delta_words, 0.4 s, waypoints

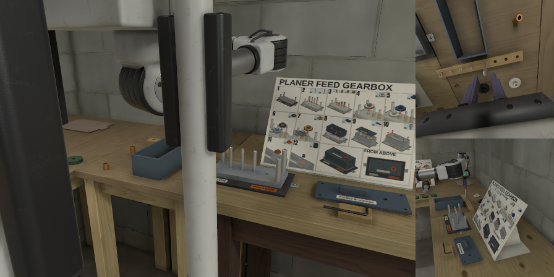R -103 250 1100, -1 100 0, -91 -1 42, 26. Base. Camera 399, 0 31 95, 100 1 0

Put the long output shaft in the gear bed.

R right 1 down 55 away 1 B500500500
